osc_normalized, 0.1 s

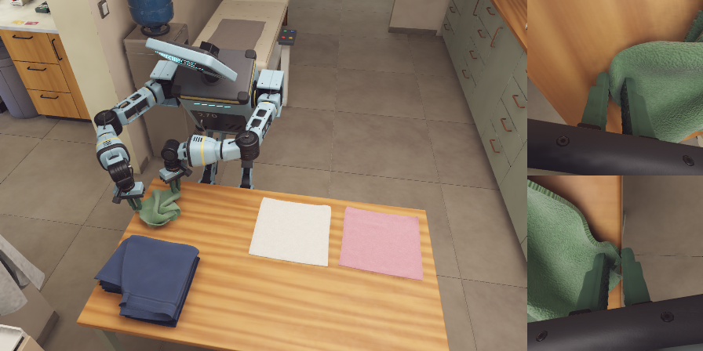R 619 -225 815, -2 9 -100, 22 -97 -10, 14. L 495 -99 817, 9 -4 -100, 81 -57 9, 14. Base. Camera 1586 494 2033, -71 -13 -69, -18 98 0

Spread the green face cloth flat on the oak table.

[-0.003, 0.008, 0.001, 0.005, -0.006, 0.000, 0.86, 0.006, -0.005, -0.005, 0.004, 0.016, 0.000, 0.87, 0.000, 0.000, 0.000]
